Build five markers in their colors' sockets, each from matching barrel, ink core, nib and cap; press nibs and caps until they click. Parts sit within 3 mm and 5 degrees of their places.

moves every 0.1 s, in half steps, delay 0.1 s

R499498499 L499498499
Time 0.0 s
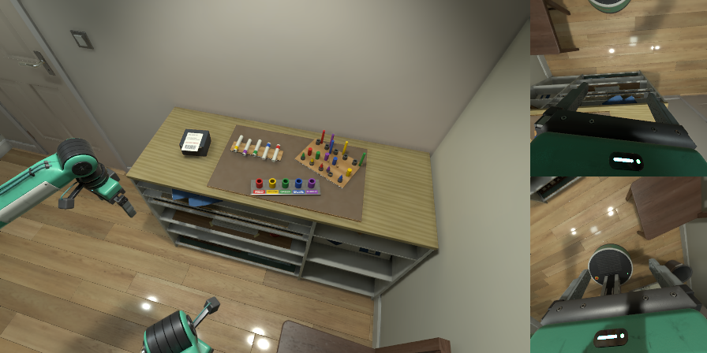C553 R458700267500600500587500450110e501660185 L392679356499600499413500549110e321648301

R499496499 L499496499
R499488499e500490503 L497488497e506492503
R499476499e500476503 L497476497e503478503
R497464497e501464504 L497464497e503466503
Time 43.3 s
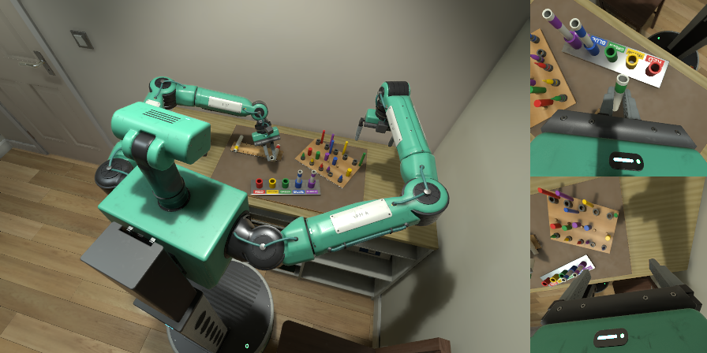C553 R601693433500600500596500473110e597650340 L509735444525583449404514475017e404669473

L529480449465484494500
L530480450465486494500
L530480450464486493500
L530478450462486494500e507546496
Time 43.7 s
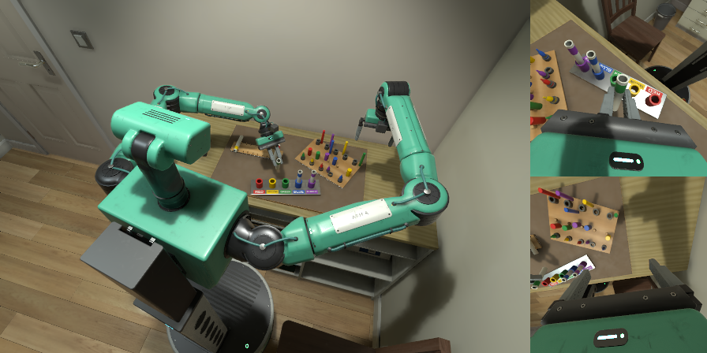C553 R601693433500600500596500473110e597650340 L515731435533568435408509463017e405676473

L529478452463486496500
L526482457466486496500
L517496471472488496500
L505508487480492496500
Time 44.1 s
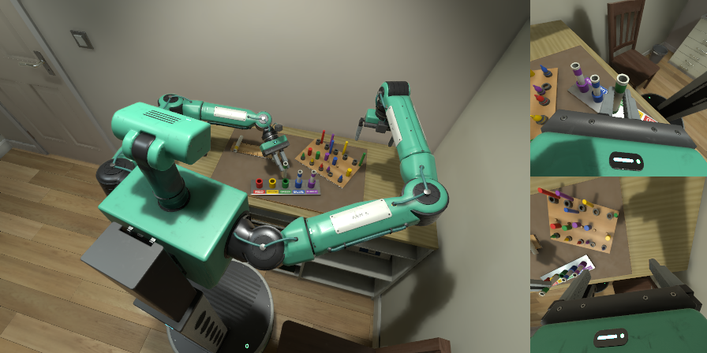C553 R601693433500600500596501473110e597650340 L522728426542549424412501452017e406685472

hold
L497502500496498498500
hold
hold
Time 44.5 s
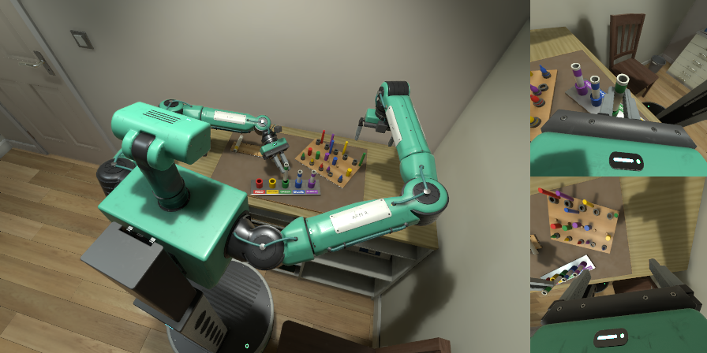C553 R601693433500600500596500473110e597650340 L522729425545543422414499450017e405691472

L500504497501500499500
L502510496
L500514497
L499518499
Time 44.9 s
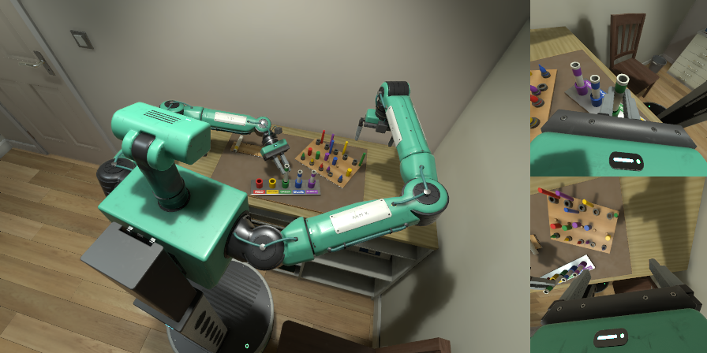C553 R601693433500600500596500473110e597650340 L523731425545543422414499450017e405693471

L496530498
L497542497
L499540499
L499528499
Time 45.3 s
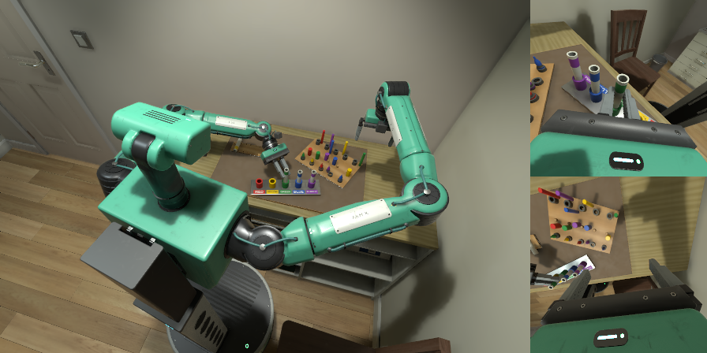C553 R601693433500600500596500473110e597650340 L523739425545543422414499450017e406697470

L497514500
hold
hold
hold
L499500499501500499513
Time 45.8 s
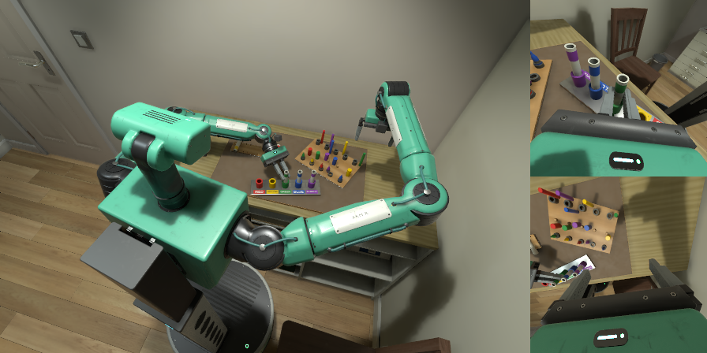C553 R601693433500600500596500473110e597650340 L523741425545543422414499450017e406699470

hold
hold
hold
hold
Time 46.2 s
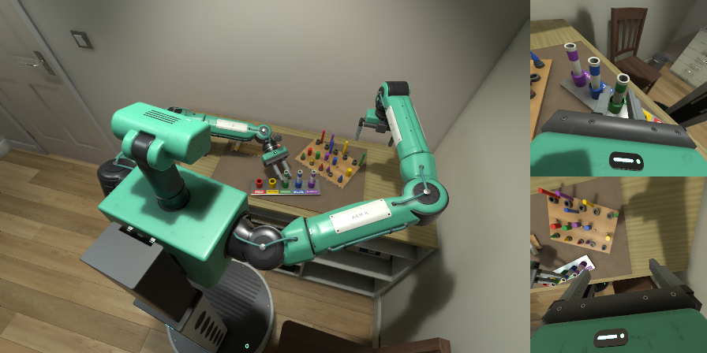C553 R601693433500600500596500473110e597650340 L523741425545543422414500450030e406699470

L496498498
hold
hold
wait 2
L490494512510504502500
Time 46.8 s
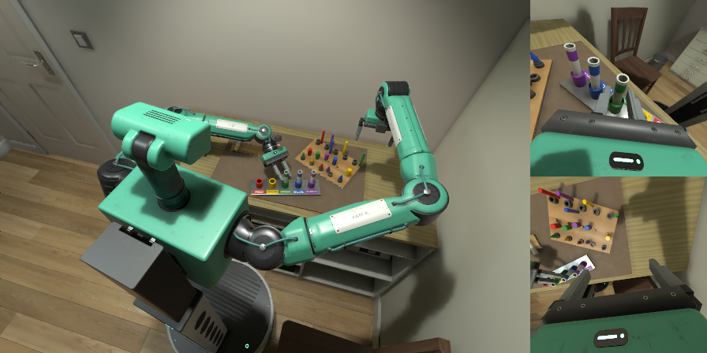C553 R601693433500600500596500473110e597650340 L523741425545543422414500450030e406699470

L479488527520508504500
L473478538528510504500e501438513
L470474541532512506500e498426513
L464480544535514506500e494426511
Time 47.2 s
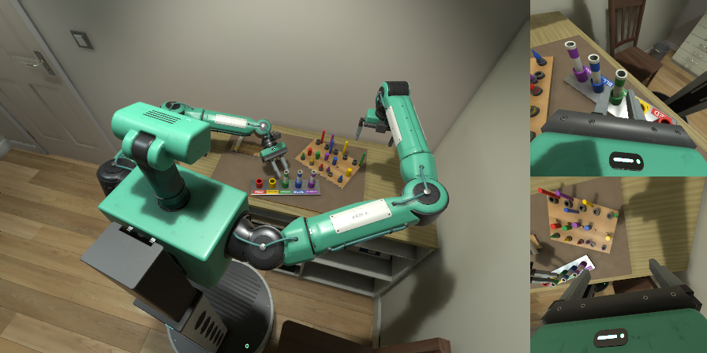C553 R601693433500600500596500473110e597650340 L520739430541553426411504454030e405691472

L456492543537516504500
L450504543537516504500
L446510547537514504500
L447512546535514506500
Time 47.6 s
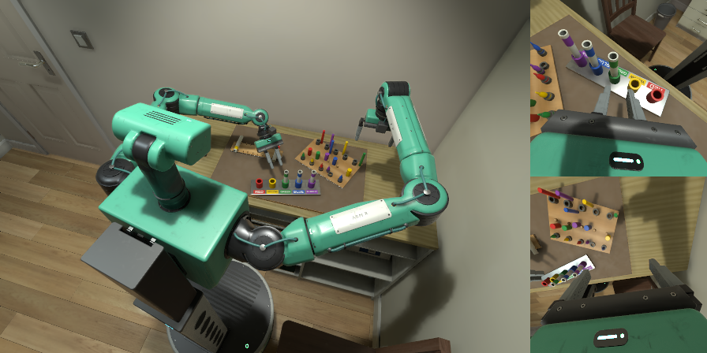C553 R601693433500600500596501473110e597650340 L511737439531572438407511466030e402678474

L447512546535514506500
L447512546537514504500
L447510549537514504500e480452499
L448510547537514504500e482452498
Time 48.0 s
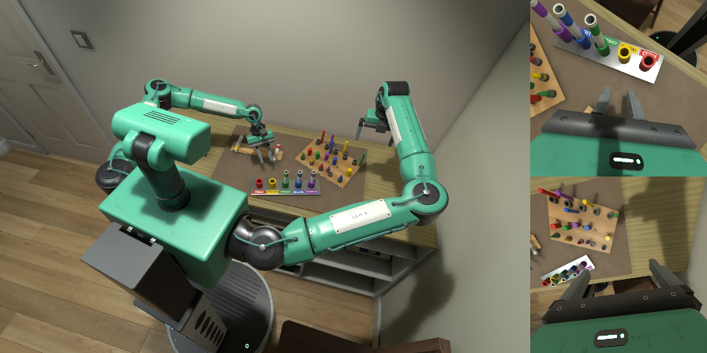C553 R601693433500600500596501473110e597650340 L500740449523587456403515479030e397669474

L447510549538514506500e479460498
L446510547536514507500e480466496
L447508549535514506500
L448508550537514504500
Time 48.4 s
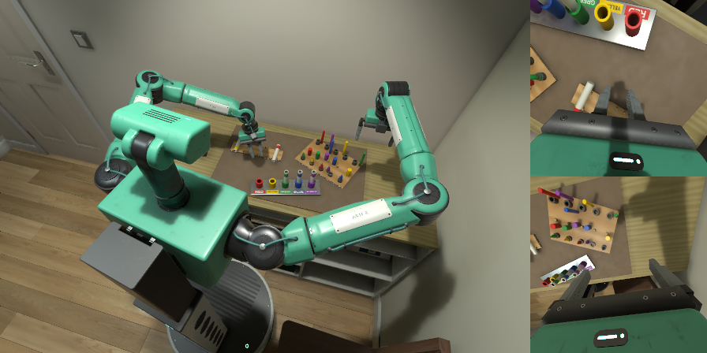C553 R601693433500600500596500473110e597650340 L490743460517596479401515493030e392660474

L448506550537514504500
L447506549538514506500
L448506547535514506500
L451506547535514506500e482476495
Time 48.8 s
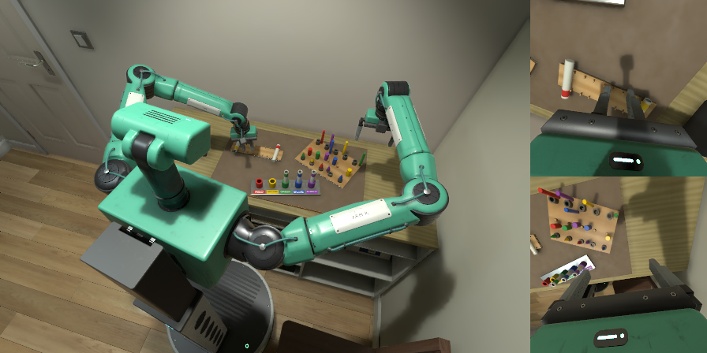C553 R601693433500600500596500473110e597650340 L478745471512599506401511509030e385652472

L448506550537514504500e480478494
L450504549537514504500
L453506543535512506500
L468510530528510504500
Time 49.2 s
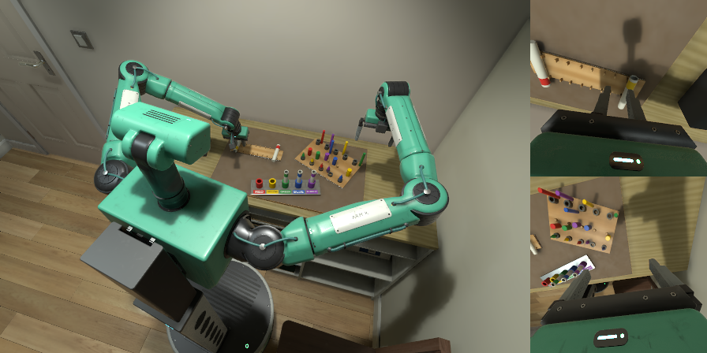C553 R601693433500600500596500473110e597650340 L468746482511595530402504522030e380648471

L484516515520508504500e500520506
L496512504510504502500e503522506
hold
hold
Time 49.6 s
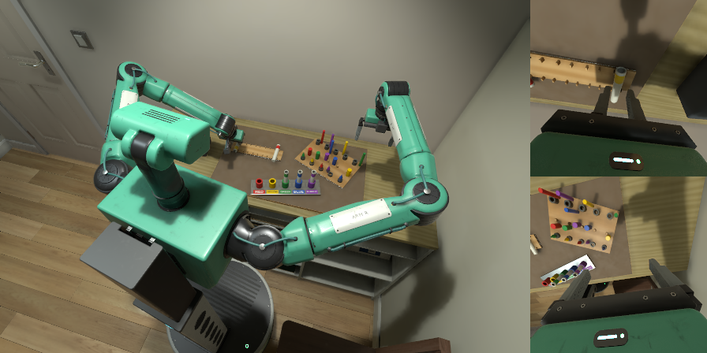C553 R601693433500600500596500473110e597649340 L465749485510591541404499526030e380651472

hold
hold
hold
L500510500501500499500
L501522501
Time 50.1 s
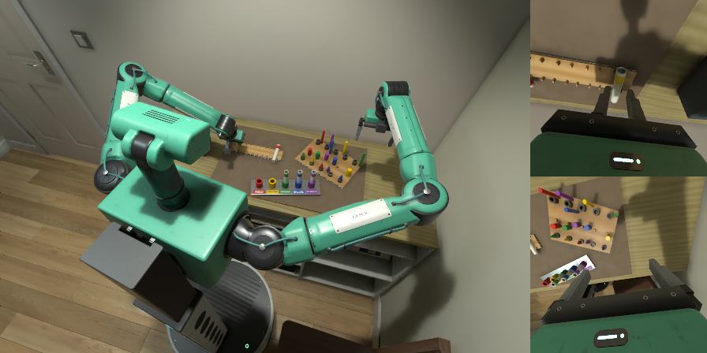C553 R601693433500600500596500473110e597650340 L465749485510591541403499526030e380651472

L500528500
L499522499e503532506
L499512499
hold
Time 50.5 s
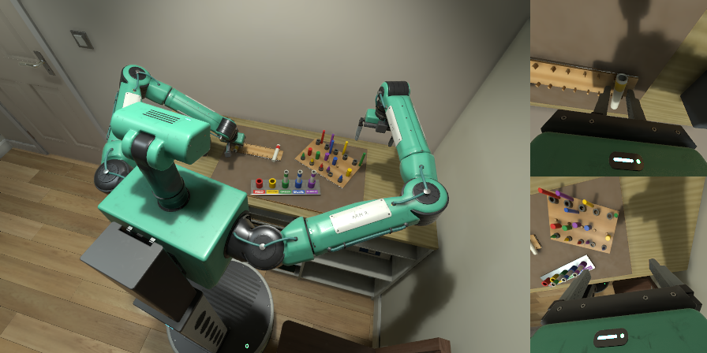C553 R601693433500600500596500473110e597650340 L466754485511590542403499526030e380656473

hold
L497500497501500499483
hold
hold
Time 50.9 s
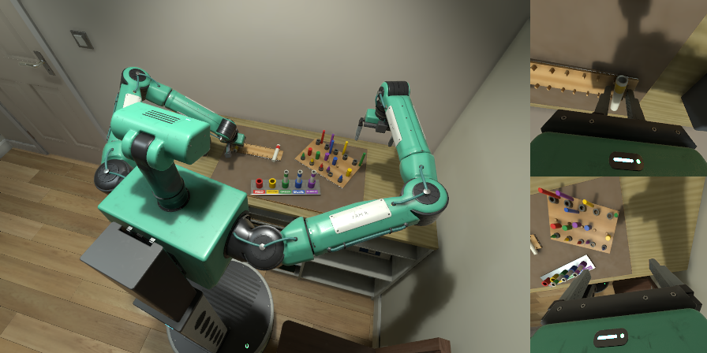C553 R601693433500600500596500473110e597650340 L466754485511590542404500526017e380657473

hold
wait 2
L497486497492496497500
L499472493482492495500
L505462487475486493500
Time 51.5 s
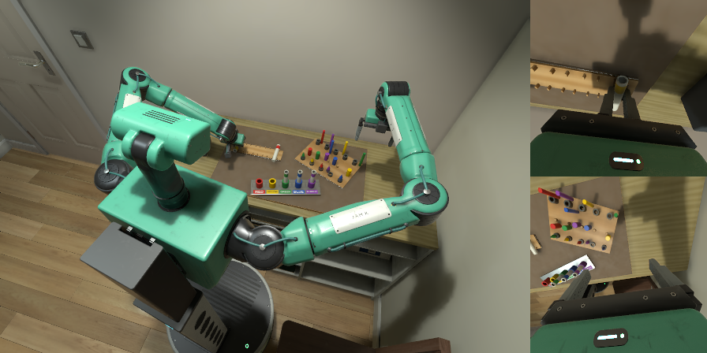C553 R601693433500600500596500473110e597650340 L466754485511591540403501525017e379656473

L511464476471484492500
L520472463466482490500
L527480453466482490500
L532484446466482490500
